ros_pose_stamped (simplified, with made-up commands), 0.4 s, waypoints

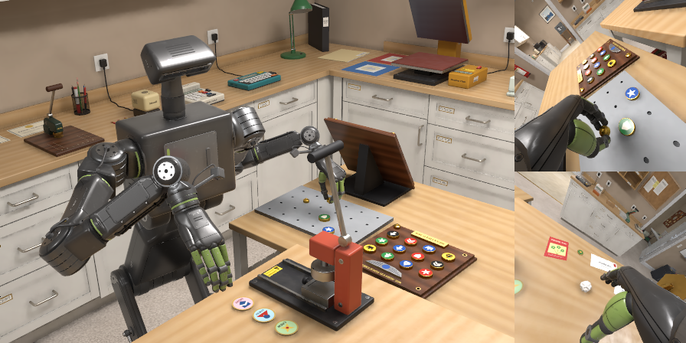R 503 -204 1115, 0 0 -100, 100 0 0, 96, tips 15 -12 123, 21 106 124, 4 106 125, -13 107 122, -28 104 102. L 64 541 881, 0 -1 -100, -99 -16 1, 14, tips 15 -29 124, 24 -59 125, 6 -58 125, -9 -40 59, -21 -40 53. Base. Camera 1467 -763 1822, -75 53 -40, 59 80 -4
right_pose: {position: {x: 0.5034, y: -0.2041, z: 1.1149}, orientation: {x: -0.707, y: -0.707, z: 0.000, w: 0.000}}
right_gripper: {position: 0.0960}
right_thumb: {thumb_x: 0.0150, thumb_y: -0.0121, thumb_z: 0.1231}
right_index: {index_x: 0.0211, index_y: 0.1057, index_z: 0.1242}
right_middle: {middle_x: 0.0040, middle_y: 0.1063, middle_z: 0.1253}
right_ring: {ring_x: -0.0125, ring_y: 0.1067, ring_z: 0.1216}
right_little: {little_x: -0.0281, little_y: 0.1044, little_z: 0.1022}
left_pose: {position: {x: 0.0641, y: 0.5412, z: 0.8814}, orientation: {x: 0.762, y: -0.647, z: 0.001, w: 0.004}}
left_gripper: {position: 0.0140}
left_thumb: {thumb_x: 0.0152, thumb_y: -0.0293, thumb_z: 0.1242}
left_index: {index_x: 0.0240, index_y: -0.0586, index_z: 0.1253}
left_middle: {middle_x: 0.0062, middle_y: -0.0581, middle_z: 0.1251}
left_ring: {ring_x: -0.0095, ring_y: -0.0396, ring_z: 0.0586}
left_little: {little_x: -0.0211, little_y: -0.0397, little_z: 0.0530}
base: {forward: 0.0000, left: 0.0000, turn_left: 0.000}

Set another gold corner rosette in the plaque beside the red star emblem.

right_pose: {position: {x: 0.5038, y: -0.2039, z: 1.1147}, orientation: {x: -0.707, y: -0.707, z: 0.000, w: 0.000}}
right_thumb: {thumb_x: 0.0149, thumb_y: -0.0120, thumb_z: 0.1231}
left_pose: {position: {x: 0.1807, y: 0.5122, z: 0.8867}, orientation: {x: 0.762, y: -0.647, z: 0.000, w: 0.005}}
left_gripper: {position: 0.0001}
left_thumb: {thumb_x: 0.0162, thumb_y: -0.0425, thumb_z: 0.1208}
left_index: {index_x: 0.0227, index_y: -0.0530, index_z: 0.1232}
left_middle: {middle_x: 0.0055, middle_y: -0.0509, middle_z: 0.1221}
left_ring: {ring_x: -0.0099, ring_y: -0.0410, ring_z: 0.0565}
left_little: {little_x: -0.0211, little_y: -0.0406, little_z: 0.0511}
base: {forward: 0.0004, left: 0.0003, turn_left: 0.000}
